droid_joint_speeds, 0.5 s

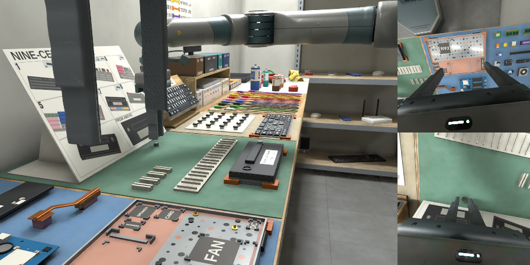R joints 90 11 -93 62 -89 88 -129, 738 -45 37, 0 0 -100, 0 100 0, 28. L joints -26 123 24 100 118 -80 22, 530 496 215, 0 0 -100, 0 100 0, 128. Torso joints 599. Base. Camera 376 781 277, 27 -93 -26, -96 -28 -1

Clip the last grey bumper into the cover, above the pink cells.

[-0.04, 0.00, -0.01, 0.00, -0.03, -0.05, -0.02, 0.78, 0.00, 0.00, 0.00, 0.00, 0.00, 0.00, 0.00, 0.00, 0.000, 0.000, 0.000, 0.000]
